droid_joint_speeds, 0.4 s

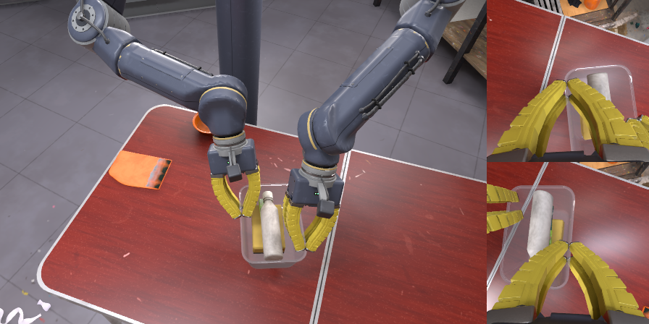R joints 54 11 -72 75 55 -78 84, 722 27 99, 49 16 -86, 6 -99 -15, 0. L joints 69 24 -94 67 -142 55 -130, 795 148 100, 51 -11 -86, 5 -99 15, 0. Camera 1117 35 778, -61 -1 -79, -2 100 0

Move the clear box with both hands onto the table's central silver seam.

[0.02, -0.37, 0.00, -0.32, -0.11, -0.03, 0.07, 1.00, -0.01, 0.28, 0.01, 0.06, 0.20, -0.16, -0.20, 1.00]
